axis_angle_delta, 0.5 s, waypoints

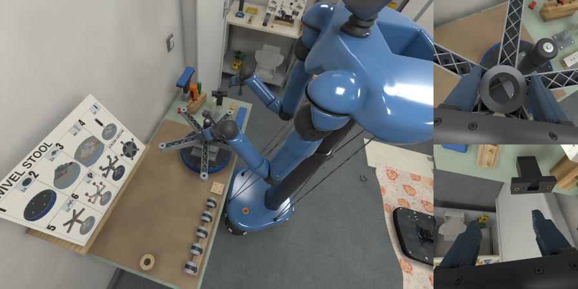R 366 -430 263, 23 -52 -82, 91 41 0, 72. L 440 99 372, 48 -42 -77, -66 -75 0, 67. Base. Camera 310 678 1129, 7 -57 -82, -97 -22 7

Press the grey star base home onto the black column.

right position: -0.1 0.0 0.0
left position: 1.7 -10.5 4.2; rotation: -0.08 -0.04 -1.00 6.0; gripper: 5.7
base: 0.0 0.0 0.0
